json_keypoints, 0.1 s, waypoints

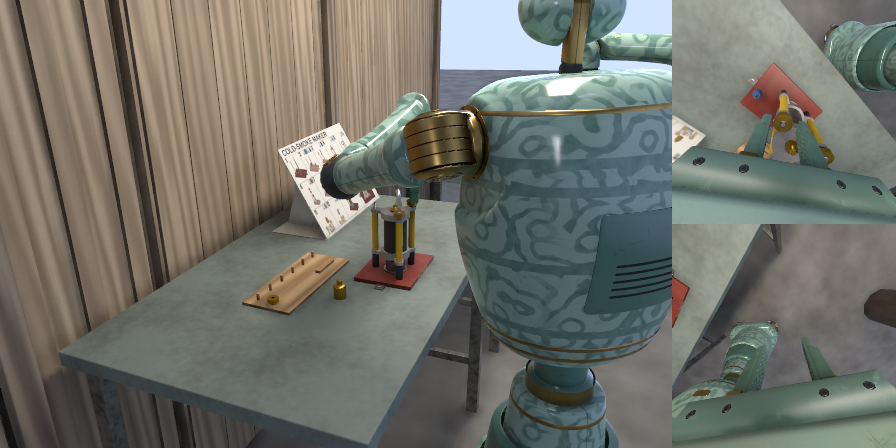R 421 -327 333, -1 0 -100, 17 -99 0, 48. L 488 94 201, 0 1 -100, -98 21 0, 35. Base. Camera -775 661 654, 90 -26 -36, -29 -96 -4
{"right": {"points": [421.6, -327.3, 453.3, 415.2, -293.6, 333.3, 426.6, -360.9, 333.2]}, "left": {"points": [487.9, 93.0, 320.8, 461.0, 99.8, 200.8, 515.1, 88.3, 200.8]}, "base": [0.0, 0.0, 0.000]}

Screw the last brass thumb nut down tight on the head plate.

{"right": {"points": [421.1, -326.9, 452.9, 415.4, -293.7, 332.8, 427.6, -360.9, 333.1]}, "left": {"points": [486.3, 104.0, 338.3, 458.7, 107.3, 218.4, 513.8, 102.9, 218.3]}, "base": [0.1, -0.1, 0.000]}
